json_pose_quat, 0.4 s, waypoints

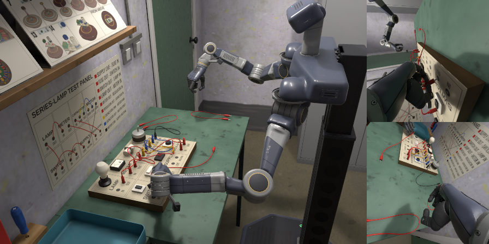R 554 -261 160, 0 0 -100, 51 86 -1, 10, tips 18 29 107, 18 65 108, 6 44 75, -10 40 67, -22 39 60. L 555 380 61, 74 -24 -63, 31 95 0, 0, tips 18 -36 105, 19 -56 107, 7 -45 62, -10 -43 56, -22 -42 51. Base. Camera 106 1241 874, 29 -82 -50, -95 -31 -5
{"right": {"position": [0.554, -0.261, 0.160], "rotation": [0.001, -0.262, -0.965, 0.003], "gripper": 0.010, "thumb": [0.018, 0.029, 0.107], "index": [0.018, 0.065, 0.108], "middle": [0.006, 0.044, 0.075], "ring": [-0.010, 0.040, 0.067], "little": [-0.022, 0.039, 0.060]}, "left": {"position": [0.555, 0.380, 0.061], "rotation": [0.425, 0.144, 0.891, -0.068], "gripper": 0.000, "thumb": [0.018, -0.036, 0.105], "index": [0.019, -0.056, 0.107], "middle": [0.007, -0.045, 0.062], "ring": [-0.010, -0.043, 0.056], "little": [-0.022, -0.042, 0.051]}, "base": [0.000, 0.000, 0.000]}

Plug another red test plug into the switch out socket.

{"right": {"position": [0.554, -0.261, 0.161], "thumb": [0.017, 0.029, 0.107], "index": [0.017, 0.065, 0.108], "ring": [-0.010, 0.040, 0.066], "little": [-0.021, 0.039, 0.060]}, "left": {"position": [0.540, 0.386, 0.057], "rotation": [0.385, 0.146, 0.909, -0.061], "thumb": [0.020, -0.043, 0.102], "index": [0.021, -0.047, 0.101], "ring": [-0.010, -0.044, 0.055], "little": [-0.021, -0.041, 0.051]}}
